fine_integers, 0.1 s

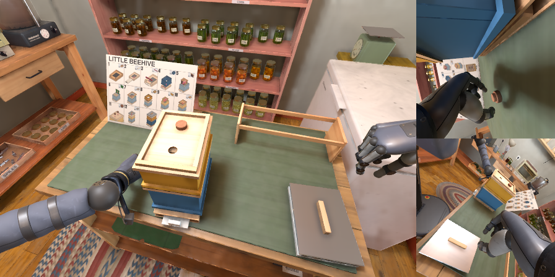R 323 -387 1072, 0 0 -100, 31 95 0, 9, tips 15 30 125, 15 65 125, 6 43 74, -10 40 66, -21 39 60. L 558 212 846, 64 42 -64, -55 84 0, 25, tips 15 -19 124, 15 -75 125, 7 -43 74, -10 -40 66, -21 -39 59. Base. Camera 130 -9 1419, 69 -8 -72, -12 -99 0
32293,-38734,107163,4918,31027,-22,934,1540,2966,12476,1500,6464,12546,621,4335,7365,-978,4012,6614,-2146,3875,5957,55757,21199,84583,-6516,21891,3105,2510,1525,-1909,12399,1518,-7507,12547,663,-4330,7402,-978,-4014,6550,-2132,-3902,5911,0,0,0

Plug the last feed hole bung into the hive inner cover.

32309,-38744,107146,4917,31029,-22,891,1548,2973,12478,1481,6430,12541,597,4309,7341,-985,4015,6584,-2124,3872,5964,55786,21141,84320,-6539,21892,3105,2557,1540,-1915,12401,1527,-7581,12526,663,-4329,7410,-978,-4012,6514,-2113,-3941,5900,-1,0,0
